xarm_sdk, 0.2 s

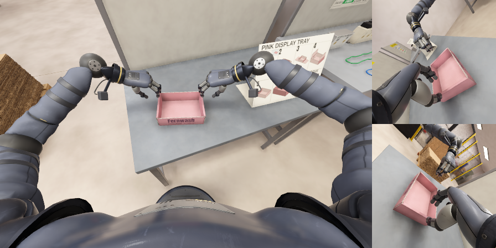R 543 -113 141, 23 19 -95, 5 98 21, 37, tips 15 21 124, 24 73 125, 6 73 125, -10 41 63, -21 39 57. L 544 142 142, 23 -19 -95, -6 97 -21, 37, tips 15 -20 124, 24 -73 125, 6 -73 126, -10 -39 64, -22 -39 59. Base. Camera 121 -2 552, 54 -1 -84, -2 -100 0
right.set_servo_cartesian([542.9, -112.6, 140.8, 167.5, 12.3, 174.3])
right.set_gripper_position(329)
right.move_thumb(14.8, 20.7, 124.2)
right.move_index(23.7, 72.8, 125.0)
right.move_middle(5.9, 73.0, 125.0)
right.move_ring(-9.9, 41.3, 62.9)
right.move_little(-21.3, 38.7, 57.4)
left.set_servo_cartesian([543.8, 141.7, 141.8, -167.4, 12.5, -173.6])
left.set_gripper_position(330)
left.move_thumb(15.0, -20.5, 124.3)
left.move_index(23.5, -72.7, 125.4)
left.move_middle(5.9, -72.9, 125.8)
left.move_ring(-9.9, -39.3, 64.2)
left.move_little(-21.5, -39.4, 58.8)
base.move(0.0, 0.0, 0.0)

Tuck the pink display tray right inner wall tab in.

right.set_servo_cartesian([521.8, -132.5, 160.1, 163.7, 8.7, 167.3])
right.set_gripper_position(378)
right.move_thumb(14.8, 18.2, 124.2)
right.move_index(23.6, 75.3, 125.1)
right.move_middle(5.9, 75.2, 125.2)
right.move_ring(-9.9, 41.3, 63.9)
right.move_little(-21.4, 38.7, 58.9)
left.set_servo_cartesian([522.8, 161.3, 160.8, -163.9, 8.8, -166.6])
left.set_gripper_position(371)
left.move_thumb(15.1, -18.4, 124.3)
left.move_index(23.7, -74.8, 125.5)
left.move_middle(5.9, -74.7, 125.6)
left.move_ring(-9.9, -39.6, 64.7)
left.move_little(-21.4, -39.5, 59.6)
base.move(0.1, 0.0, 0.0)
